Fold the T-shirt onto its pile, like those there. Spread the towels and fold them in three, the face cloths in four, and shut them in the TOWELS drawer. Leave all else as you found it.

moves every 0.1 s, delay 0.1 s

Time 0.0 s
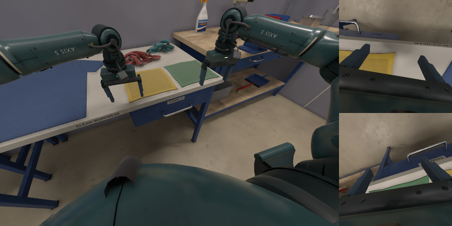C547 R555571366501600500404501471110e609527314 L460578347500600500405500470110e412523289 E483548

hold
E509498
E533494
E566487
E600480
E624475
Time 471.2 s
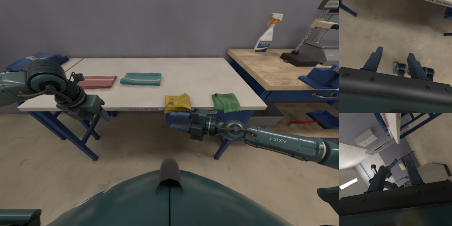C545 R509587330409514539502595470045e624566276 L436584328500596527600500499057e376537268 E500546

R563541540498537499500e508510472
R568545529497535495500e507507474
R570547519496533491500e507505475
R569547510495530488500e506504478
R567545501494527487500e505502480
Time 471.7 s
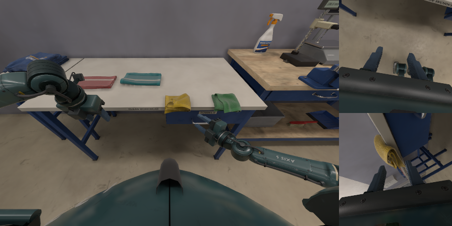C545 R544610346451522584489595469045e629571261 L436584328500596527600500499057e376538268 E500546

R562540494494523487500e505500482
R554533491494519487500e504499485
R546528489494516489500e503499488
R536521489495513491500e502500491
R526515491496509493500
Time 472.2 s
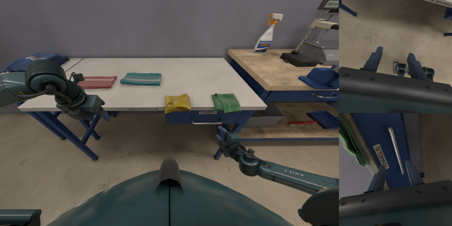C545 R573628342491538592498592462045e631572252 L436584328500596527600500499057e376538268 E500546

R516508494498505495500
R506503497499502498500
hold
hold
hold
hold
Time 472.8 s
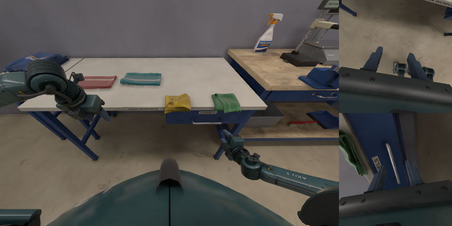C545 R579631340499541591501591459045e632571250 L436584328500596527600500499057e376538268 E500546

R500502506501500500497
R499504512502500500500
R499506519503500500500
R498508523503500500500
R499509528503500500500
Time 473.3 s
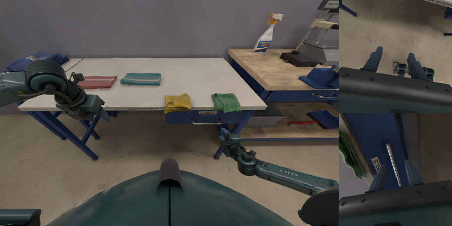C545 R579633346499538593501593462042e630574252 L436584328500596527600500499057e376538268 E500546

R498509530503500501496
R498509532503500501500
R499509532503500500500
R499508530503500500500
R499506526
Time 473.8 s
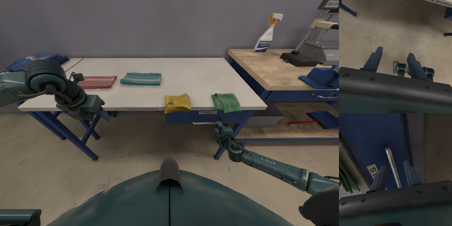C545 R578638363499532595500595468038e622583259 L436584328500596527600500499057e376538268 E500546

R499504520
R500503515500500500497
R500502507
R500500502
hold
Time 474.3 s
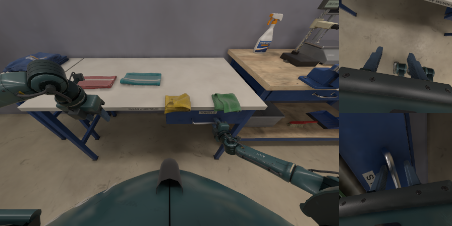C545 R577640371499531595500595469038e616587264 L436584328500596527600500499057e376538268 E500546

hold
hold
hold
R500500500501500500465
hold
hold
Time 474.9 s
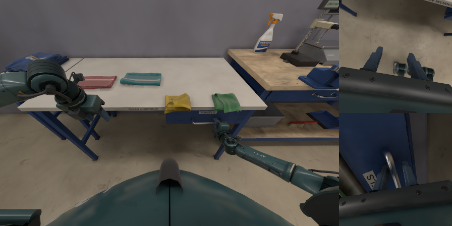C545 R578640371499531595500595469026e616587264 L436584328500596527600500499057e376538268 E500546

hold
R500503499499500500500
hold
hold
hold
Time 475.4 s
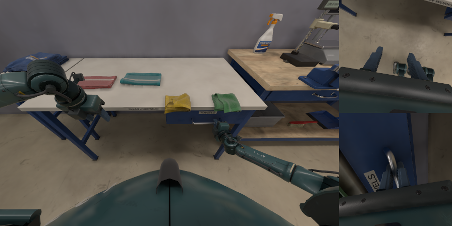C545 R578639371499530595502595470012e617587264 L436584328500596527600500499057e376538268 E500546

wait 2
R500503497
R500503492
R500503486
R500503479
R500503475
R500503472
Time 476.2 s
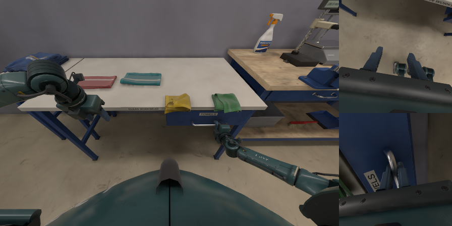C545 R578639366499530595502595470012e618586261 L436584328500596527600500499057e376538268 E500546

R500503471
R500503470
R500503470
R500503471
R499503471
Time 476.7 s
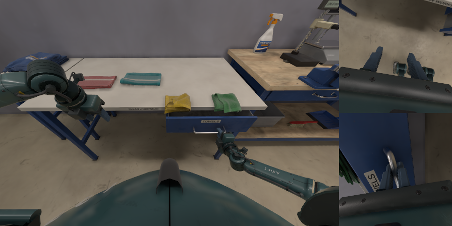C545 R578639352499530595502595470012e623584253 L436584328500596527600500499057e376538268 E500546

R499503470
R499503470
R499503470
R499503470
R499503470
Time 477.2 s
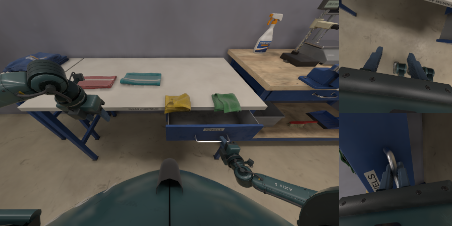C545 R578639337499530595502595470012e627580246 L436584328500596527600500499057e376538268 E500546

R499503470
R499503469
R499503469
R499503470499501501500
R499503470
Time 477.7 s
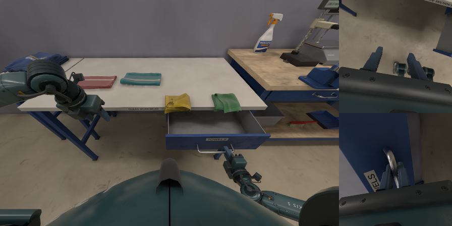C545 R578639322499530595502595470012e630576240 L436584328500596527600500499057e376538268 E500546

R499503470
R499503471
R499503474
R499503477
R499503482
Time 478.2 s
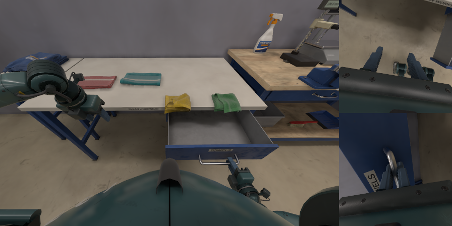C545 R578639308499530595502595470012e632573235 L436584328500596527600500499057e376538268 E500546

R499503488
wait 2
R499503497
hold
R499503496
R499503494
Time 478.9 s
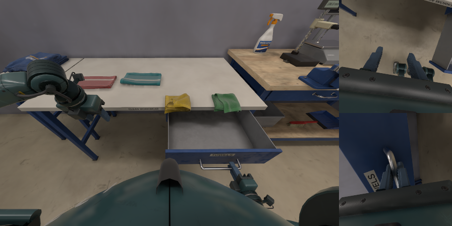C545 R578639304499530595502595470012e632572234 L436584328500596527600500499057e376538268 E500546

R499503492
R499503491
R499503491
R499503491
R499503491
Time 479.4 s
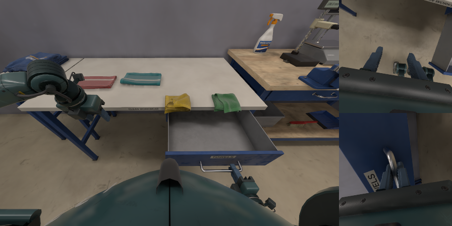C545 R578639301499530595502595470012e632572233 L436584328500596527600500499057e376538268 E500546

R499503491
R499503491
R499503491
R499502491
R499502491
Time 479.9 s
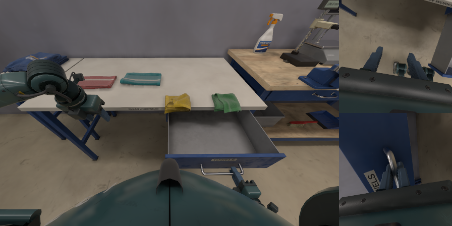C545 R578639298499530595502595470012e632571232 L436584328500596527600500499057e376538268 E500546

R498502491499501502500
R498502491
R498502491
R498502491
R498502491
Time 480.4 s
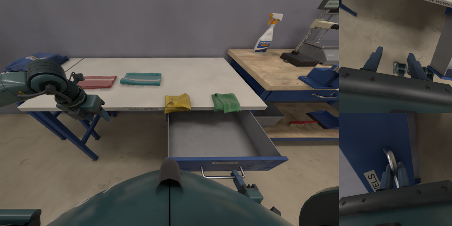C545 R578639295499530595502595470012e632571231 L436584328500596527600500499057e376538268 E500546

R498502491
R498502492
R498502492
R498502491
R498502491
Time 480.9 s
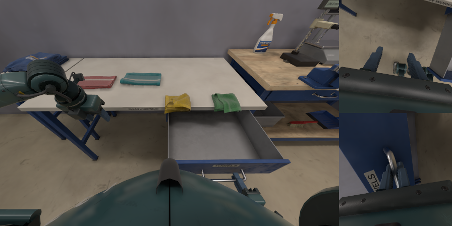C545 R578639292499530595502595470012e632570230 L436584328500596527600500499057e376538268 E500546

R498502491
R498502491
R498502491
R498502491
R498502491
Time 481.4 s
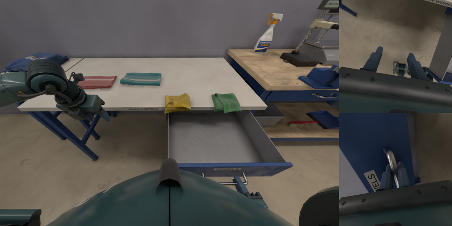C545 R578639289499530595502595470012e632570229 L436584328500596527600500499057e376538268 E500546

R498502492
R498502492
R498502491
R498502491
R498502491
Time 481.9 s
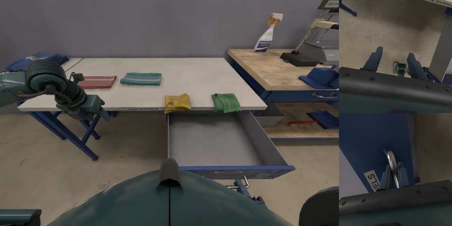C545 R578639285499530595502595470012e632570229 L436584328500596527600500499057e376538268 E500546

R498502491
R498502491
R498502491
R498502491
R498502491
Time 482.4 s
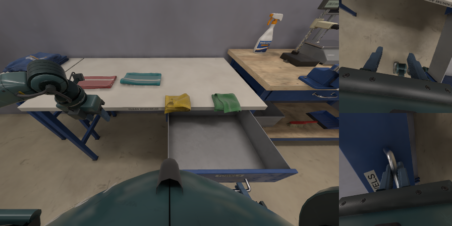C545 R578639282499530595502595470012e632570228 L436584328500596527600500499057e376538268 E500546

R498502492
R498502492
R498502491
R498502490
R500500500500500500500
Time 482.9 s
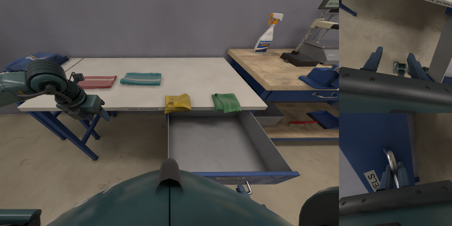C545 R578639280499530595502595470012e632569227 L436584328500596527600500499057e376538268 E500546

R499501500499501501500
hold
hold
hold
hold
R500500500500500500500
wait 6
R500500500500500500510
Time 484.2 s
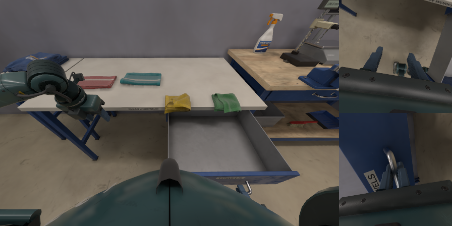C545 R578639281499530595502595470012e632569227 L436584328500596527600500499057e376538268 E500546

hold
hold
hold
R500500500500500500508
hold
